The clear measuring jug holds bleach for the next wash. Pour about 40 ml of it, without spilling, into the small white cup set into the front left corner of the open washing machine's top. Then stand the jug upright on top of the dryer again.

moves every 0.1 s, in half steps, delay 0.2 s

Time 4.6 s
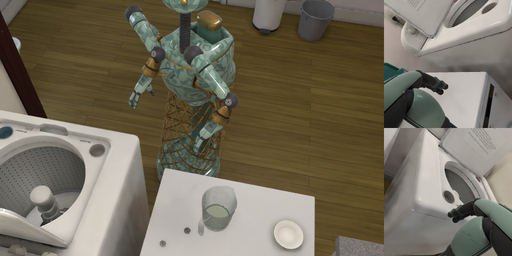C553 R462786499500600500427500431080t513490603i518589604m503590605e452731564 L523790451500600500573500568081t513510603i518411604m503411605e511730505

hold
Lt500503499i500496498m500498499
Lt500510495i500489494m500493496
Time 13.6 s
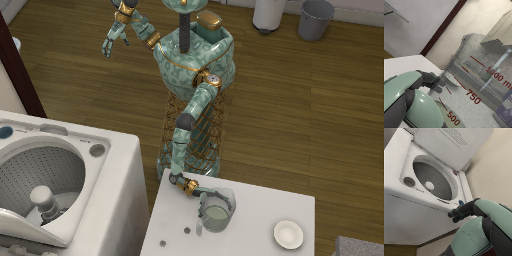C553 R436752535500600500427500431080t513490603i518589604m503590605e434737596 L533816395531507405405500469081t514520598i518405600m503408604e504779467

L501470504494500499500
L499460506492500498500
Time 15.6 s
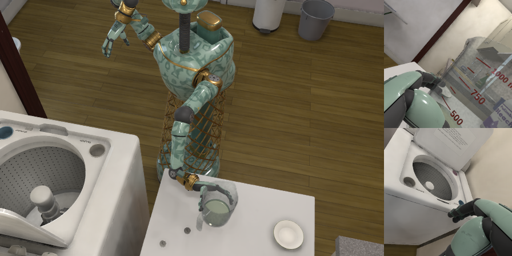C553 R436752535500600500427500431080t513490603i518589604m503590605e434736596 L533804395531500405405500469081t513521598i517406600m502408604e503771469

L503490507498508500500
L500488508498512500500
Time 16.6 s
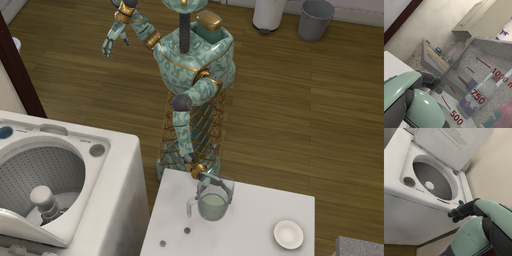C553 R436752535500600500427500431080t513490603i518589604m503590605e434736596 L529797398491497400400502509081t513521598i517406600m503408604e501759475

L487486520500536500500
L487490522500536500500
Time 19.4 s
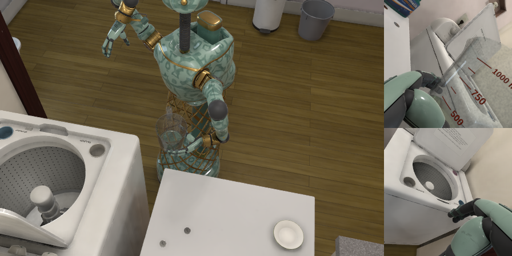C553 R437752535500600500427500431080t513490603i518589604m503590605e434737596 L491807470410486540542478588081t513521598i517406600m503408604e534759466

L449514564521530499500
L440512565521528499500
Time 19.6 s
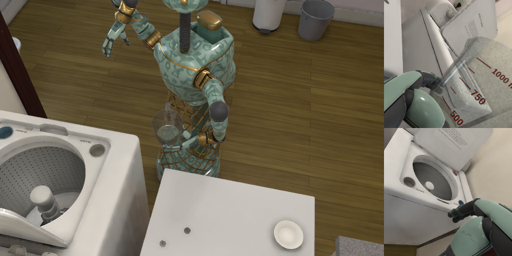C553 R437752535500600500427500431080t513490603i518589604m503590605e433736596 L487808477415482550553472580081t513521598i517406600m503408604e533760465

L430508566523526497500
L418504564525522497500i498515504m501515502
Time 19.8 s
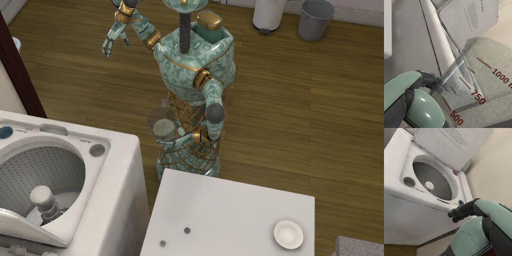C553 R436752535500600500427500431080t513490603i518589604m503590605e433736596 L480809484421477557561466571081t513521598i517406600m503408604e529762464

L410500556524516495500
L403494548522510493500
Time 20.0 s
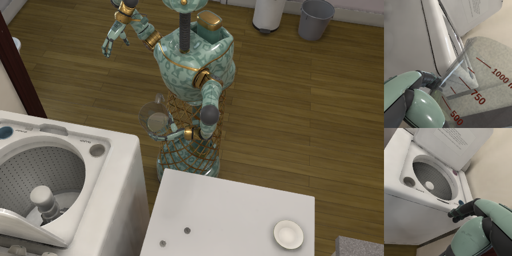C553 R436752535500600500427500432080t513490603i518589604m503590605e434736596 L472809491426472561566458562081t513521598i517406600m503408604e523764464

L401488537522504493500
L400482527520496492500
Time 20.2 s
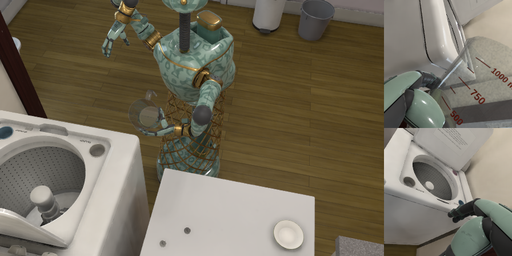C553 R436752535500600500427500431080t513490603i518589604m503590605e434736596 L461809497428468561568452555081t513521598i516406600m502408604e516764466

L402480515518490492500
L408480508518488494500
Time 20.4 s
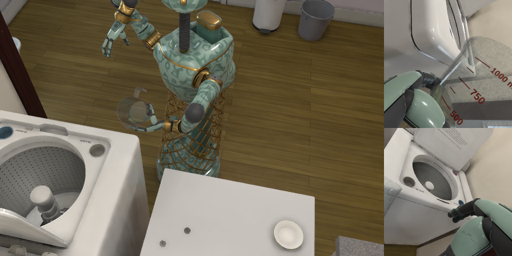C553 R436752535500600500427500431080t513490603i518589604m503590605e434736596 L450807499426465558566445552081t513521598i516406600m502408604e510763468

L420480502515488495500e459486530
L433482499513486495500t498488504i500515504
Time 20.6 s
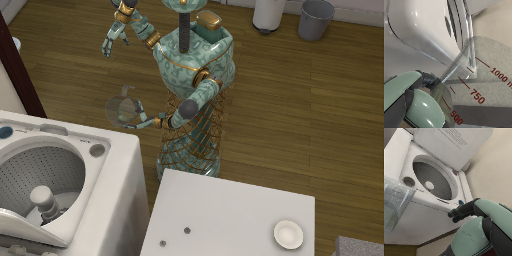C553 R436752535500600500427500431080t513490603i518589604m503590605e434736596 L440805500423463552563440550081t514521598i516406600m502408604e505762471

L449484497509488496500
L464488496507490497500
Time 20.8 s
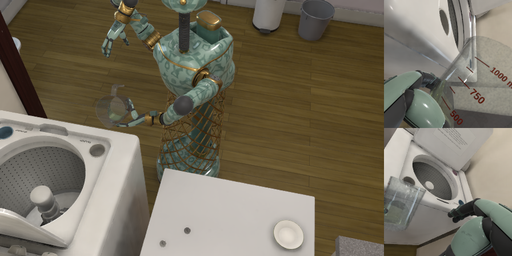C553 R436752536500600500427500432080t513490603i518589604m503590605e434737596 L432803500420462547559437550081t514521598i516406600m502408604e501760474

L472492496506492499500
L480494498504494499500
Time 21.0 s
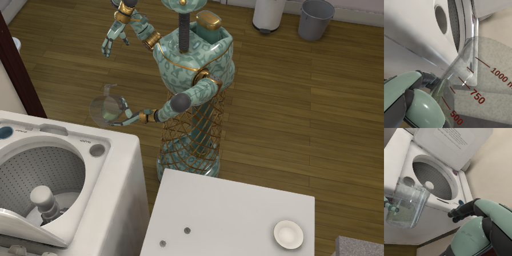C553 R436752536500600500427500431080t513490603i518589604m503590605e434737596 L428802500418462543557435550081t513521598i517406600m503408604e500760476

L490494500
hold
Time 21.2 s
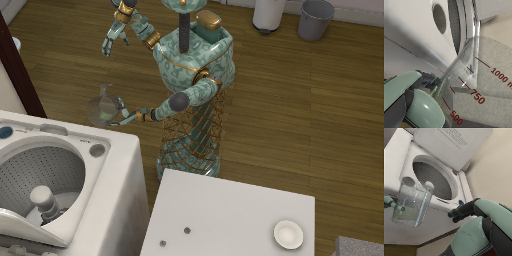C553 R436752536500600500427500431080t513490603i518589604m503590605e434737596 L425801499417462540555433550081t513521598i517406600m503408604e498760477

hold
hold
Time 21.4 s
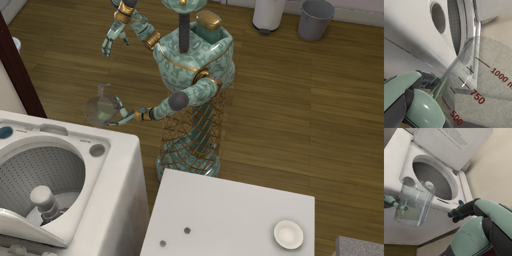C553 R436752536500600500427500431080t513490603i518589604m503590605e434737596 L424801499417462540555433551081t513521598i517406600m503408604e498759477

hold
Lt497488504i500516504
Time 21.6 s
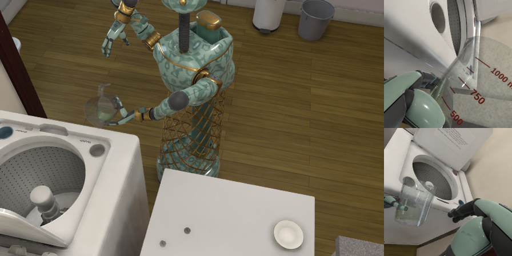C553 R436752536500600500427500431080t513490603i518589604m503590605e434737596 L425801499417462540555433551081t513521598i517406600m503408604e498759477

L505500497
hold
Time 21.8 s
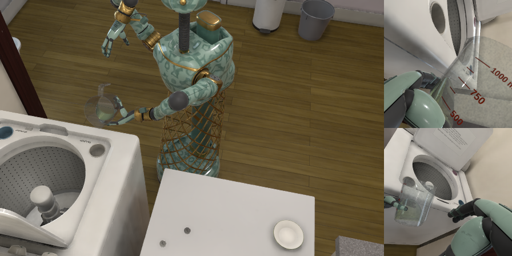C553 R436752536500600500427500431080t513490603i518589604m503590605e434737596 L425801499417462540555433551081t513521598i517406600m503408604e498759477

L504500499
hold
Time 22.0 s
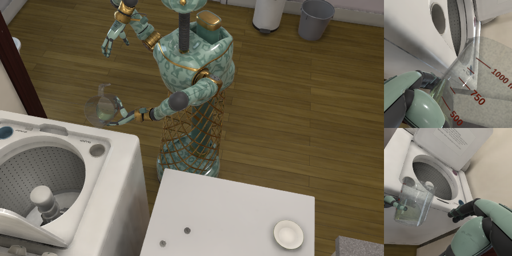C553 R436752536500600500427500431080t513490603i518589604m503590605e434737596 L425801499417462540555433551081t512521598i517406600m503408604e499760477

hold
L502504498504502501500
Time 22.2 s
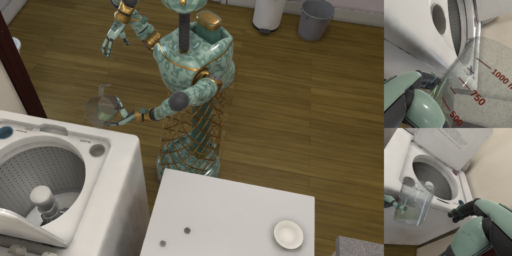C553 R436752536500600500427500431080t513490603i518589604m503590605e434737596 L425801498417462540555433551081t512521598i517406600m503408604e499760476

L501508496510502502500
L501504494512502501500
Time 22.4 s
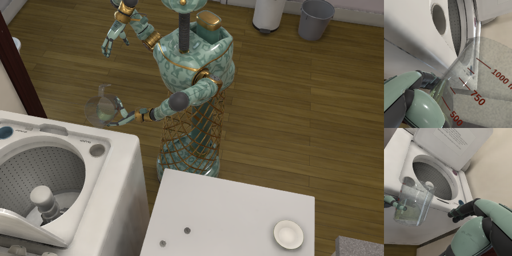C553 R436752536500600500427500431080t513490603i518589604m503590605e434737596 L425801498417461540555433549081t512521598i518406600m503408604e499760476

L502496492513500499500
L501490488521500499500
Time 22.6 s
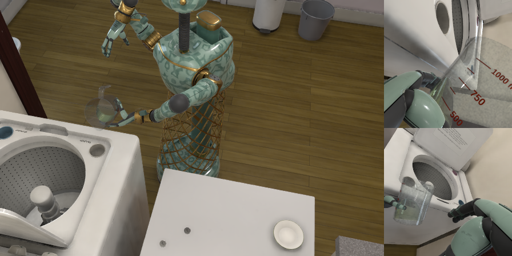C553 R436752536500600500427500431080t513490603i518589604m503590605e434737596 L425802498417459539556431546081t512521598i518406600m503408604e499762475

L500488482529500498500
L500488480531500497500
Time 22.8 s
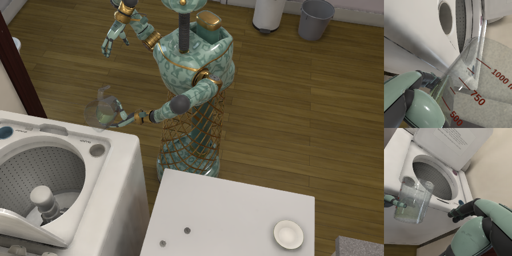C553 R436752536500600500427500431080t513490603i518589604m503590605e434737596 L424801496417457535555427540081t512521598i518406600m503408604e501762474

L500488482530500496500
L501490486525500497500
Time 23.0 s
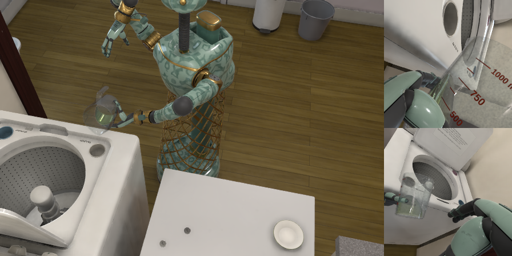C553 R436752536500600500427500431080t513490603i518589604m503590605e434737596 L424800493416454530554422531081t512521598i518406600m503408604e504762472

L502492490521500499500t500488504i498516504
L501494494517500498500
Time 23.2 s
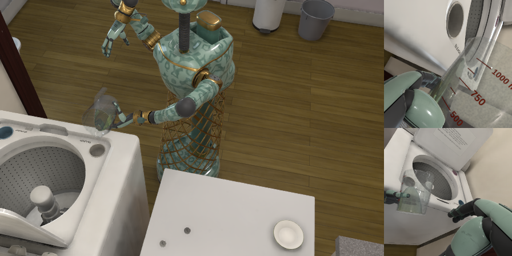C553 R436752536500600500427500431080t513490603i518589604m503590605e434737596 L424799492416453526553418523081t512521598i518407601m503408604e506762471

L501496496513500499500
L502496498508500500500
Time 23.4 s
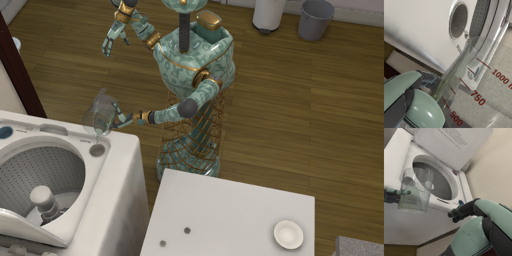C553 R436752536500600500427500431080t513490603i518589604m503590605e434737596 L424798491415452522552416518081t513521598i517407601m503408604e507762470

L502498500506500499500
L502498500
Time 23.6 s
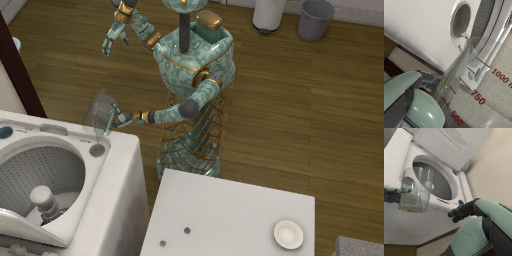C553 R436752536500600500427500431080t513490603i518589604m503590605e434737596 L424798490415451521552416515081t513521598i517407600m503408604e508762470

L502498500500500500500
L502486500494500501500e499486506
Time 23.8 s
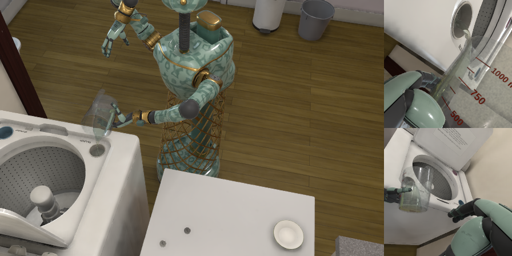C553 R436752535500600500427500431080t513490603i518589604m503590605e434737596 L424797490415451520552415514081t513521598i517407600m503408604e508762470

L502474500489500502500e502476509
L502472498481500502500e502478509
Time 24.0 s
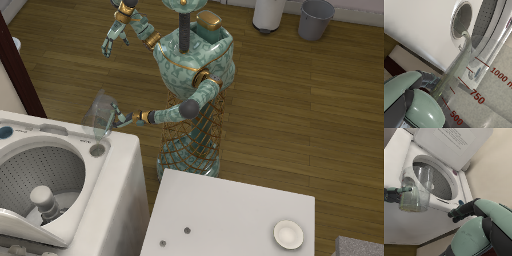C553 R436752535500600500427500431080t513490603i518589604m503590605e434737596 L424797490415452521551416515081t514521598i517407600m503409604e508761470

L503478497472500504500e500482510
L504488501468500505500t496488504i500517504e491486512
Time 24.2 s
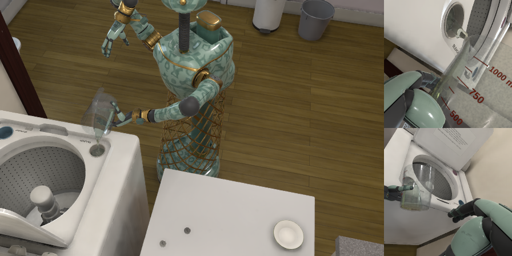C553 R436752535500600500427500431080t513490603i518589604m503590605e434736596 L424794490415453524552417521081t514521598i517407600m503409604e509758471

L503496507466500505500
L503500515464500504500
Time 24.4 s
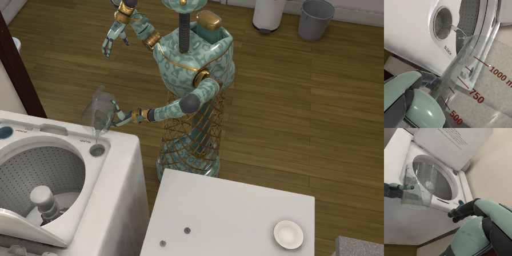C553 R436752536500600500427500431080t513490603i518589604m503590605e434737596 L424792490416454530554421530081t514521598i517407600m503409604e508756472

L505502524466500505500
L503500521477500503500
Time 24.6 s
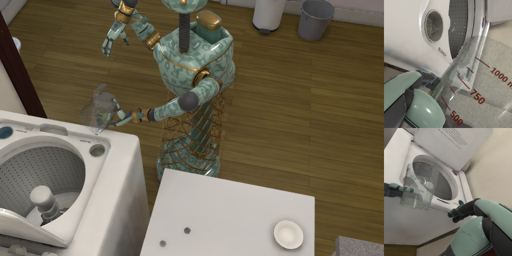C553 R436752535500600500427500431080t513490603i518589604m503590605e434737596 L424793491417457536555427541081t513521598i517407601m503408604e506755474

L503498513487500501500
hold
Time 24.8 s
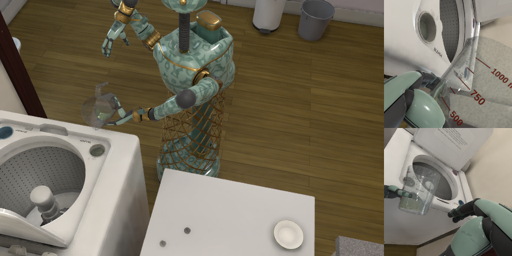C553 R436752536500600500427500431080t513490603i518589604m503590605e434737596 L424793494417460540556432548081t512521598i517407601m503408604e504754476

hold
L502500500500500502500
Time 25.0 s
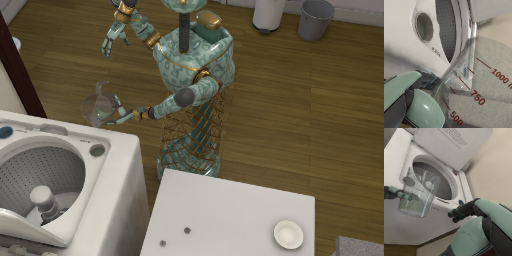C553 R436752536500600500427500431080t513490603i518589604m503590605e434737596 L424793495418461541556433549081t512521598i517407601m503408604e504754476

hold
hold
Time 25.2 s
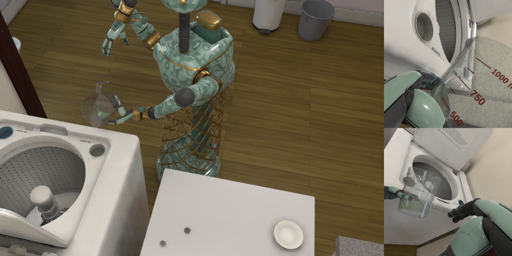C553 R436752536500600500427500431080t513490603i518589604m503590605e434737596 L424793494418461541556434549081t512521598i517407601m503408604e504754476

hold
hold
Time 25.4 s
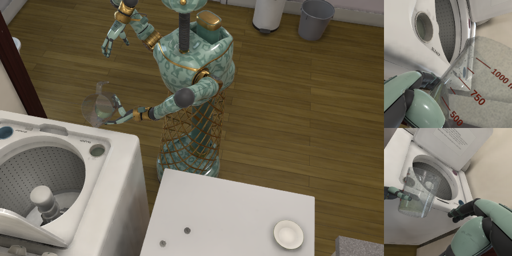C553 R436752535500600500427500431080t513490603i518589604m503590605e434737596 L424793494418460541556434549081t512521598i517407601m503408604e504754476

hold
hold
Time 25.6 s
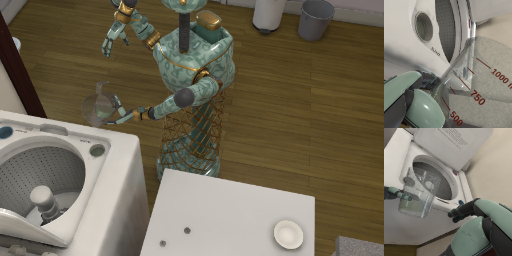C553 R436752536500600500427500431080t513490603i518589604m503590605e434737596 L424793494418460541556434549081t512521598i517407601m503408604e504754476

hold
hold
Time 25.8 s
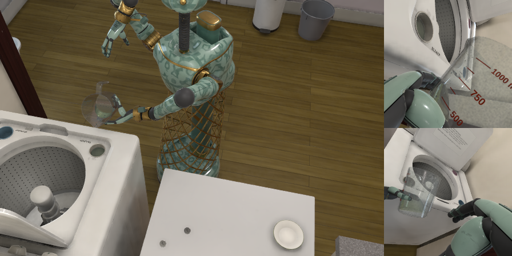C553 R436752536500600500427500431080t513490603i518589604m503590605e434737596 L424793494418460541556434549081t512521598i517407601m503408604e504754476

hold
hold
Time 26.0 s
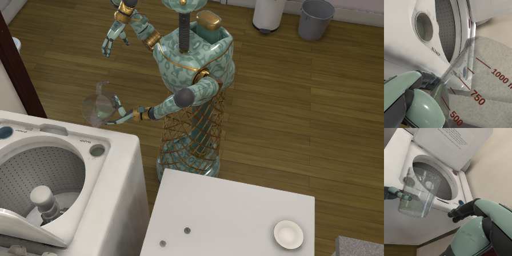C553 R436752536500600500427500431080t513490603i518589604m503590605e434737596 L424793494418460541556434549081t512521598i517407601m503408604e504754476

hold
hold
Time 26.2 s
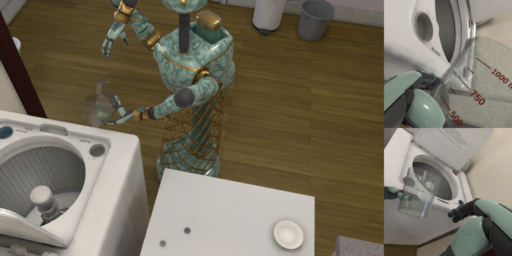C553 R436752536500600500427500431080t513490603i518589604m503590605e434737596 L424793494418460541556434549081t512521598i517407601m503408604e504754476

hold
hold
